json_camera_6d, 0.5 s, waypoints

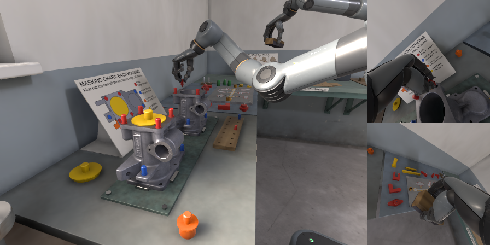R 468 -428 1063, 2 93 36, -54 -29 79, 42, tips 16 14 124, 26 73 125, 6 73 124, -15 73 120. L -6 -194 891, -6 92 39, 94 18 -28, 3, tips 17 -36 123, 24 -56 125, 6 -54 124, -14 -43 57. Base. Camera 367, -2 -93 -36
{"right": {"position": [0.468, -0.428, 1.063], "rotation": [-0.842, 0.212, -0.495, -0.538, -0.293, 0.790], "gripper": 0.042, "thumb": [0.016, 0.014, 0.124], "index": [0.026, 0.073, 0.125], "middle": [0.006, 0.073, 0.124], "ring": [-0.015, 0.073, 0.120]}, "left": {"position": [-0.006, -0.194, 0.891], "rotation": [0.325, -0.350, 0.878, 0.944, 0.182, -0.277], "gripper": 0.003, "thumb": [0.017, -0.036, 0.123], "index": [0.024, -0.056, 0.125], "middle": [0.006, -0.054, 0.124], "ring": [-0.014, -0.043, 0.057]}, "base": [0.000, 0.000, 0.000]}

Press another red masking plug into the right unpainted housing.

{"right": {"position": [0.468, -0.428, 1.062], "rotation": [-0.842, 0.213, -0.495, -0.538, -0.293, 0.790], "gripper": 0.027, "thumb": [0.019, 0.050, 0.115], "index": [0.023, 0.054, 0.120], "middle": [0.008, 0.064, 0.121], "ring": [-0.013, 0.067, 0.119]}, "left": {"position": [-0.006, -0.180, 0.895], "rotation": [0.326, -0.339, 0.882, 0.943, 0.182, -0.278], "gripper": 0.000, "thumb": [0.019, -0.059, 0.114], "index": [0.023, -0.043, 0.119], "middle": [0.006, -0.042, 0.118], "ring": [-0.013, -0.043, 0.057]}, "base": [0.000, 0.000, 0.000]}
